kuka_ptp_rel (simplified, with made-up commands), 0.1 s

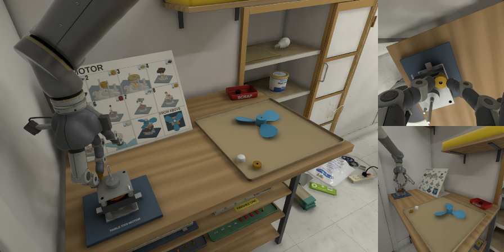R joints -46 72 -1 51 -17 67 49, 573 521 112, 0 0 -100, 92 -38 -1, 19, tips 0 -23 175, 30 118 163, 0 20 177, -30 115 165. Torso joints 903. Base. Camera 117 463 488, 78 -32 -55, -41 -91 -5

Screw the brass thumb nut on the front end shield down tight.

PTP_REL {A1 -0.96, A2 0.11, A3 -2.23, A4 -0.03, A5 2.55, A6 0.16, A7 10.52}
GRIP(3.9)
SET_index({index_x 0.0, index_y -1.9, index_z 1.4})
SET_ring({ring_x 0.0, ring_y -1.8, ring_z 1.3})
